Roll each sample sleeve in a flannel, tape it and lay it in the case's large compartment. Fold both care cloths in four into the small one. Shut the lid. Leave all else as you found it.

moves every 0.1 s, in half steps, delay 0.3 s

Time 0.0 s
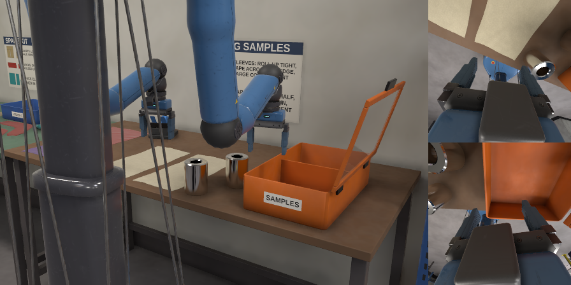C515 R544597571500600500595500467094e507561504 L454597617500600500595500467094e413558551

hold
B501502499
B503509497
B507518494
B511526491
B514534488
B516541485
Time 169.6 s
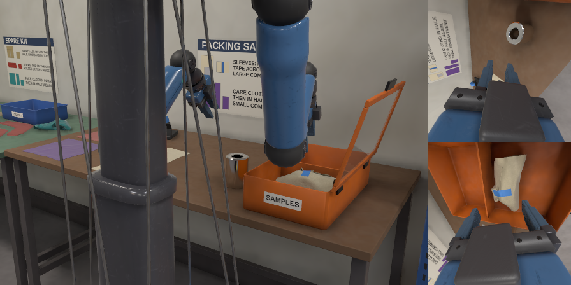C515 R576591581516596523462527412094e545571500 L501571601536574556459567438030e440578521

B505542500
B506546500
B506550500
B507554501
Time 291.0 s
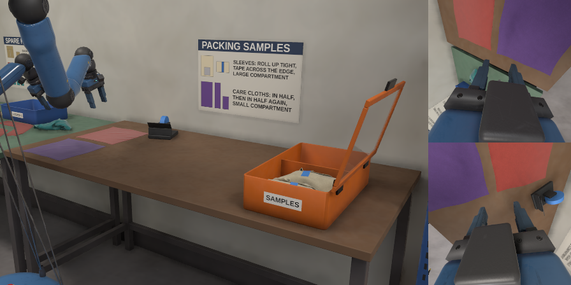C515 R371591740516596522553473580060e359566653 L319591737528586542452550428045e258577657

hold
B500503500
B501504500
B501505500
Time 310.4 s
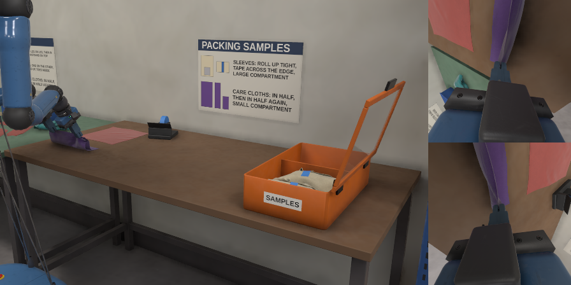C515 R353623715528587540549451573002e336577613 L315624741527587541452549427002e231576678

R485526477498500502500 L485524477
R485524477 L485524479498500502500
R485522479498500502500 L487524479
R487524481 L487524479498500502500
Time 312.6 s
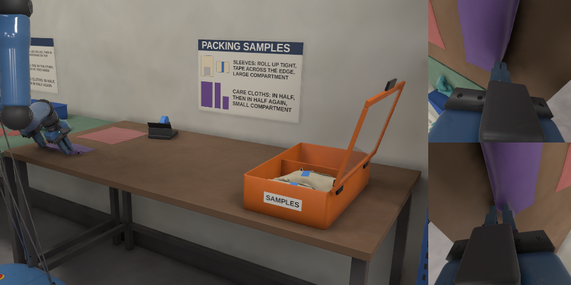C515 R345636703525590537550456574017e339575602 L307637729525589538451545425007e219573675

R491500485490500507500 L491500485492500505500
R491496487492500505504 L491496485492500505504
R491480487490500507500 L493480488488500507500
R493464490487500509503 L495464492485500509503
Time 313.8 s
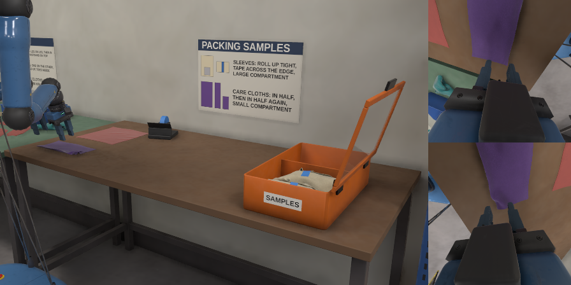C515 R345619704514597521554475581036e336577612 L307619730514597522447526419036e229576677

R533462548498500500500 L531462548
R533464550498500502504 L533464550498500502504
R537464554498500502500 L537466554
R538466559498500500505 L538466559498500502505
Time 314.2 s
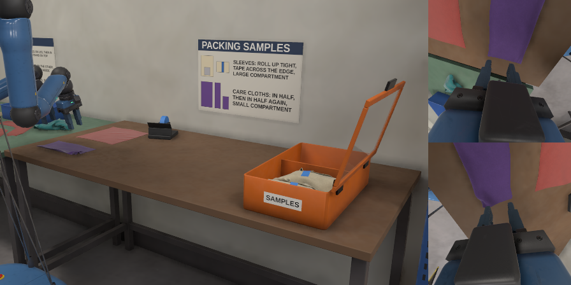C515 R352610714513597519554477581036e336578626 L314610740513597520446523419036e243578684

R540470563498500502500 L540468563498500502500
R544472565496500502504 L542470567498500502500
R546472567 L546472567498500502500
R548474571498502500500 L548474571498500502503
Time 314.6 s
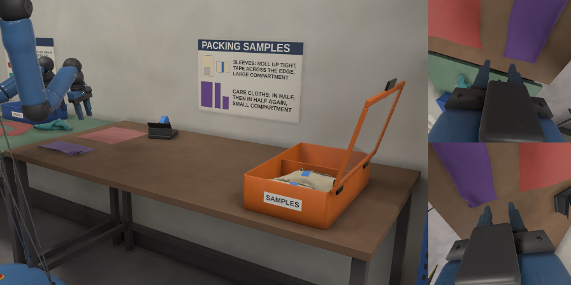C515 R361602727512598517554480581041e339577643 L322602752512598518446521419041e257577695

R549478573498502502500 L549478573
R548482571 L548480571498500500500
R529488544 L529488544
hold
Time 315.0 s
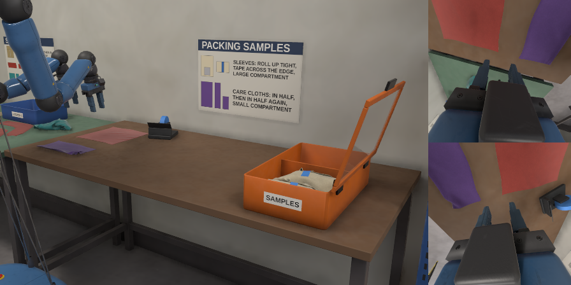C515 R371596742511598514555482582043e345571661 L333596768510598516446518418044e271572708

R498498498 L498498498
hold
L498498498
hold
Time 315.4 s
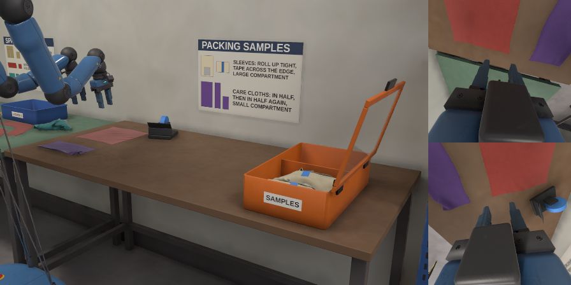C515 R377595750510599514555483582043e349566671 L338595776510598514446517418044e278567717

hold
R500502502 L502502502
hold
hold
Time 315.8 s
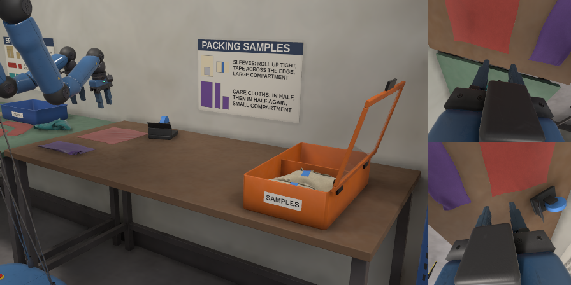C515 R376594750510598514555483582043e349566671 L338594776510598515446518418044e278567717

hold
R500502500 L500502500
R500512500e502512502 L500512502e502512500
R500526500e502528502 L500526500e502528500
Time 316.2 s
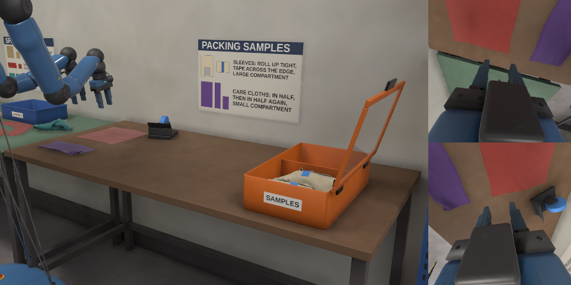C515 R376595750510598514555483582043e349566671 L338595776510598515446518418044e278567717

R500538500e500538502 L500538500e500538500
R500548500e500540498 L500546500e498540498
R500548500e500540498 L500546500e498540498
R500540500e500540500 L500540500e500540500
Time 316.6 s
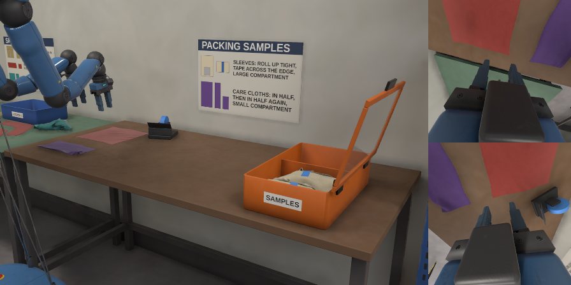C515 R376599750510599514555483582043e349569671 L338599776510598515446518418044e278570717

R500540500e500540500 L500540500e500540500
R500540500e500540500 L500540500e500540500
R500538498e500540500 L498540500e500540500
R500536498e500540502 L498538500e500540500
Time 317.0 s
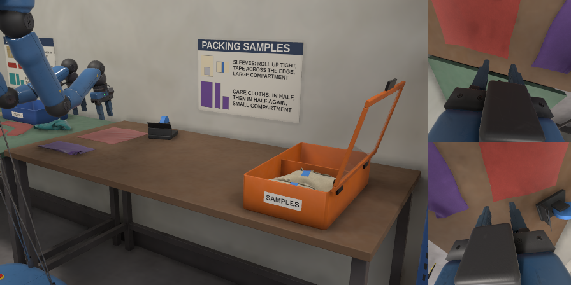C515 R376609750510598514555483582043e349578670 L338609776510598515446518418044e278579716

R500538500e500540502 L500538498e502540500
R500540500e500540502 L500540498e502540500
R500540500e500540500 L500538500e502540500
R500536500e500540502 L500536500e502538502
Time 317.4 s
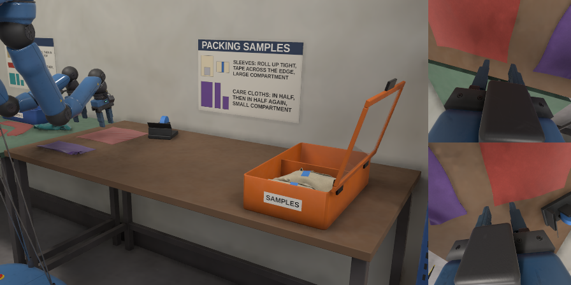C515 R376618750510599514555483582043e349587670 L338618776510598515446518418044e278588716

R500528500e502538504 L500528500e504538502
R500516500e502526504 L500516500e504526502
hold
hold
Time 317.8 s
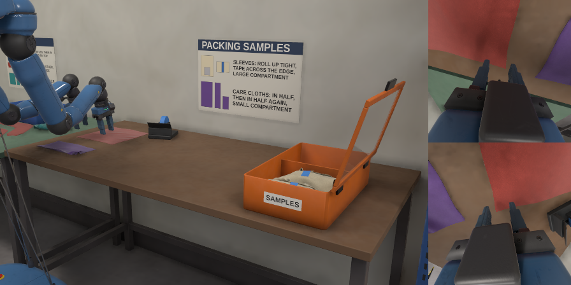C515 R376627750510599514555483582043e349596670 L338627776510598515446518418044e278597716

R498500498
hold
hold
R520504529496500502500 L518504527496500504500
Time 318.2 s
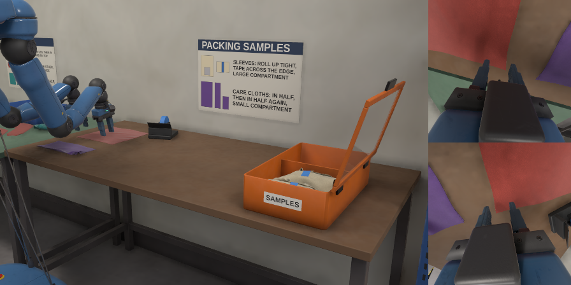C515 R376628750510598514555483582043e349599671 L338628776510598515446518418044e279601717

R541506557494500506500 L537506554494500506500
R546510565492500505500 L542508563494500506500
R542512559492500505500 L541512557492500503500
R537510550494500506500 L535510548492500503500
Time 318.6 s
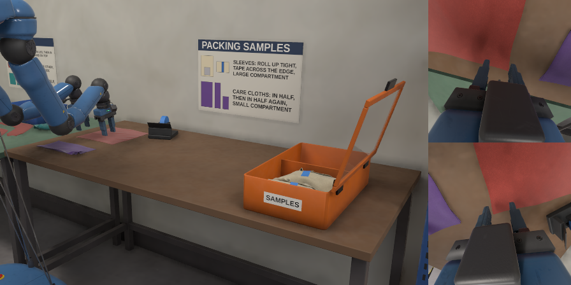C515 R379628754509599512555485582043e351598674 L341628780508599513445516418044e280599719

R531510544494500504500 L529508542494500504500
R524512536494500504500 L524510534494500504500
R520512531494500504500 L520512529494500504500
R518516527496500504500 L516516525496500504500
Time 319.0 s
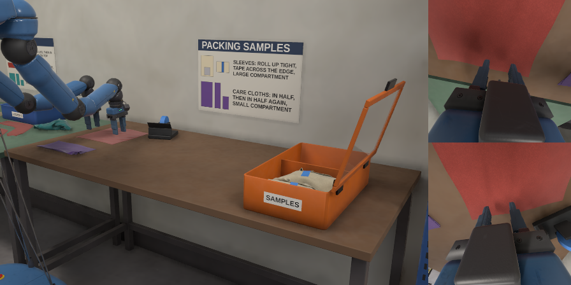C515 R388631767504600506556493583043e358585688 L349631792504600507445508417044e290588731

R517518523498500504500 L515518523496500504500
R513520517498500502500 L511520517
R507518510496500502500 L507516510498500502500
R502514502 L502514504
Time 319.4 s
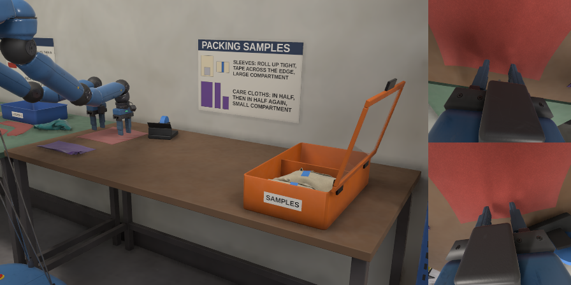C515 R393635774501600501556498583043e363572698 L353634799501600502445502417044e297576739

R500510500 L500510502
R498510498 L500510498
R498506500 L500506500
hold
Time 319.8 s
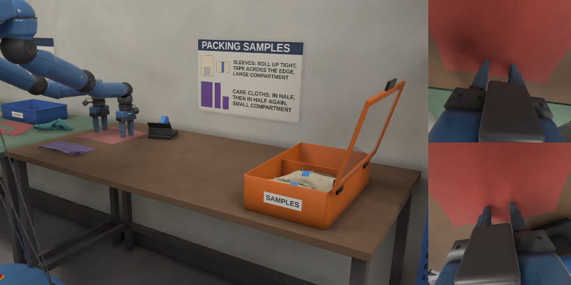C515 R394638776500600499556501583043e366559704 L355638801500600500445500417044e300568743

L500500500
hold
hold
R500502498500500500494 L500500500500500500490
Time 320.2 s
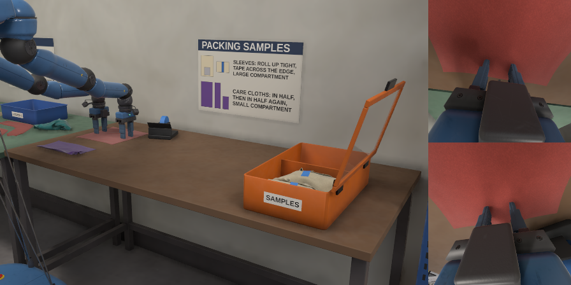C515 R394639776500600499556500583043e367557705 L355639801500600501445500417044e301568743

L500500500500500500490
L500500500500500500490
L500500500500500500496
L500500500500500500503
hold
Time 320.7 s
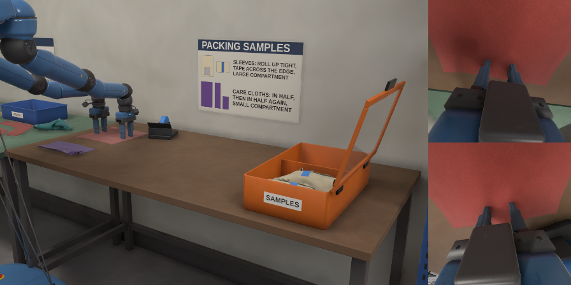C515 R394639776500600500556500583043e366558705 L355639801500600501445500417035e301568743

R498502498500500500493 L500500500500500500492
hold
hold
hold
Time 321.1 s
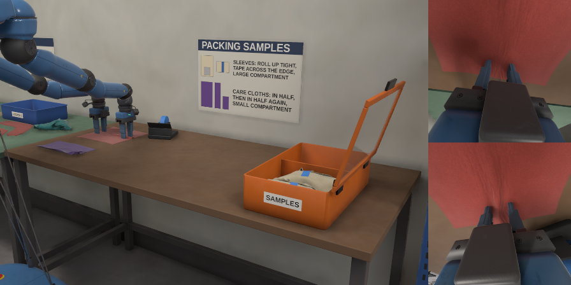C515 R394639776500600500556500583031e366558705 L355639801500600501445500417037e301568743

hold
hold
R500502498500500500494 L500500500500500500494
hold
hold
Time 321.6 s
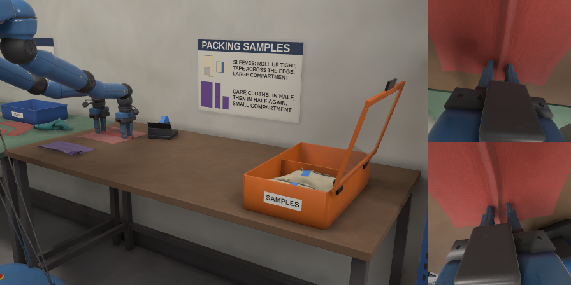C515 R394639776500600500556500583030e366559704 L355639801500600501445500417029e301568743

hold
R500502500
hold
R500502500500500500494 L500500500500500500494
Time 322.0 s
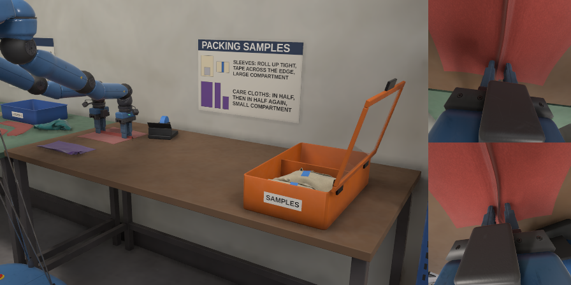C515 R394639776500600500556500583024e366560704 L355639801500600500445500417023e301568743

hold
hold
hold
hold
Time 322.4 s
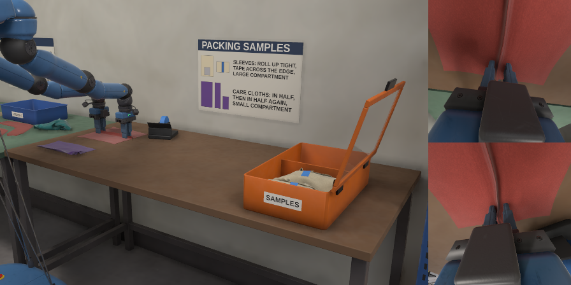C515 R394639776500600500556500583018e366560704 L355639801500600501445500417023e301568743

hold
R500502500498500500493 L500500500500500500494
hold
hold
R500502498
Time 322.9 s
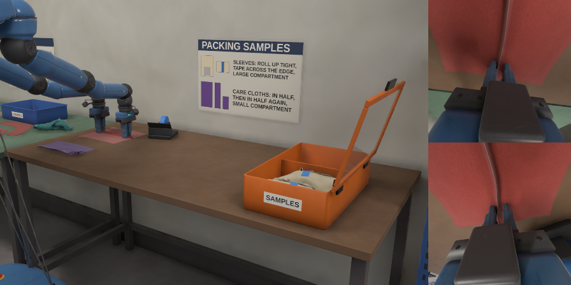C515 R394639776500600500556500583018e366559704 L355639801500600501445500417017e301568743

hold
hold
hold
R500502498500500500497 L500500500500500500496
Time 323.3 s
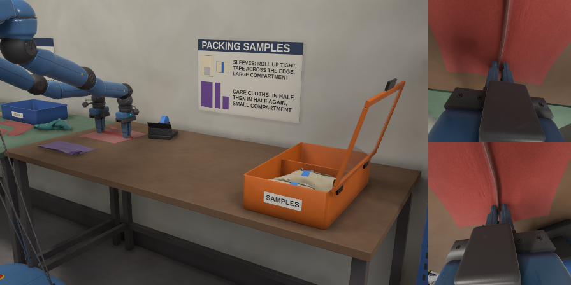C515 R394639776500600499556501583011e367557705 L355639801500600500445500417011e301568743

R500502498500500500504
hold
hold
R500502498500500500490 L500500500500500500503
